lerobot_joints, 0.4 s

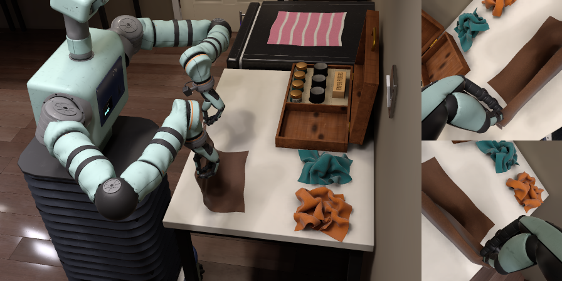R joints 73 61 -58 127 113 -111 107, 389 -146 143, -42 -6 -91, 89 14 -42, 0, tips 10 39 102, 18 42 104, 2 46 104. L joints 73 47 -57 130 121 -132 149, 353 84 142, -42 -6 -91, -90 -13 42, 0, tips 14 -38 103, 18 -46 105, 2 -39 102. Torso joints 240. Base. Camera 753 -1133 1087, -24 74 -62, 97 23 -10
{"right_j1.pos": 72.7, "right_j2.pos": 61.1, "right_j3.pos": -57.5, "right_j4.pos": 126.8, "right_j5.pos": 112.5, "right_j6.pos": -111.4, "right_j7.pos": 106.6, "right_grip.pos": 0, "right_thumb_x.pos": 10.3, "right_thumb_y.pos": 39.1, "right_thumb_z.pos": 102.0, "right_index_x.pos": 17.7, "right_index_y.pos": 42.4, "right_index_z.pos": 104.2, "right_middle_x.pos": 2.3, "right_middle_y.pos": 45.8, "right_middle_z.pos": 104.0, "left_j1.pos": 73.3, "left_j2.pos": 46.5, "left_j3.pos": -56.9, "left_j4.pos": 129.9, "left_j5.pos": 120.8, "left_j6.pos": -131.9, "left_j7.pos": 148.8, "left_grip.pos": 0, "left_thumb_x.pos": 14.4, "left_thumb_y.pos": -38.4, "left_thumb_z.pos": 102.7, "left_index_x.pos": 18.4, "left_index_y.pos": -46.3, "left_index_z.pos": 105.5, "left_middle_x.pos": 2.3, "left_middle_y.pos": -39.1, "left_middle_z.pos": 102.5, "t1.pos": 240.3, "forward.pos": 0.0, "left.pos": 0.0, "turn_left.pos": 0.0}

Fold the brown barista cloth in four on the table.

{"right_j1.pos": 71.3, "right_j2.pos": 60.6, "right_j3.pos": -57.9, "right_j4.pos": 127.0, "right_j5.pos": 109.7, "right_j6.pos": -110.7, "right_j7.pos": 107.0, "right_grip.pos": 0, "right_thumb_x.pos": 16.4, "right_thumb_y.pos": 61.1, "right_thumb_z.pos": 89.9, "right_index_x.pos": 16.5, "right_index_y.pos": 26.2, "right_index_z.pos": 95.3, "right_middle_x.pos": 3.6, "right_middle_y.pos": 37.7, "right_middle_z.pos": 99.9, "left_j1.pos": 71.5, "left_j2.pos": 46.2, "left_j3.pos": -57.1, "left_j4.pos": 129.8, "left_j5.pos": 118.1, "left_j6.pos": -131.9, "left_j7.pos": 147.7, "left_grip.pos": 0, "left_thumb_x.pos": 16.2, "left_thumb_y.pos": -62.4, "left_thumb_z.pos": 88.7, "left_index_x.pos": 16.5, "left_index_y.pos": -26.3, "left_index_z.pos": 94.9, "left_middle_x.pos": 3.6, "left_middle_y.pos": -34.8, "left_middle_z.pos": 100.0, "t1.pos": 240.3, "forward.pos": 0.0, "left.pos": -0.2, "turn_left.pos": 0.0}
